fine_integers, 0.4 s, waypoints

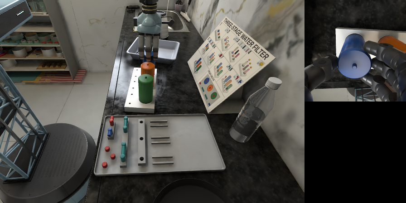R 688 93 146, 1 0 -100, -14 -99 0, 55, tips 0 -41 176, 30 22 178, 0 37 178, -30 22 177. Base. Camera 618 -618 516, 9 72 -69, 99 -10 3
68761,9308,14643,31308,-2282,166,5484,0,-4095,17566,3034,2210,17814,0,3719,17811,-3034,2163,17739,0,0,0

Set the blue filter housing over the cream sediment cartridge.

68763,9485,14631,28132,-13882,136,3976,0,-3153,17393,3034,1888,17713,0,3197,17717,-3034,1653,17613,4,0,0
